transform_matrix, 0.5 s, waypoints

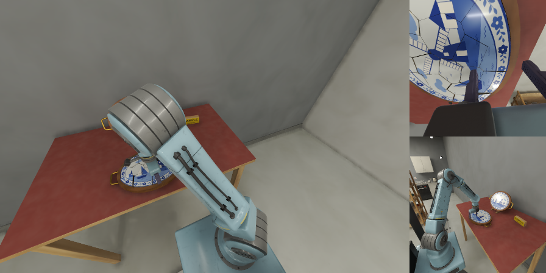R 448 231 57, -1 4 -100, -99 -14 0, 72. Base. Camera 16 153 625, 66 -29 -69, -40 -92 0
matrix: 0.136 -0.991 -0.009 0.448 -0.990 -0.136 0.038 0.231 -0.039 0.004 -0.999 0.057; gripper: 0.072
base: 0.000 0.000 0.000

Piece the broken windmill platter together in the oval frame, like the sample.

matrix: 0.651 -0.727 -0.216 0.475 -0.691 -0.686 0.226 0.196 -0.312 0.002 -0.950 0.124
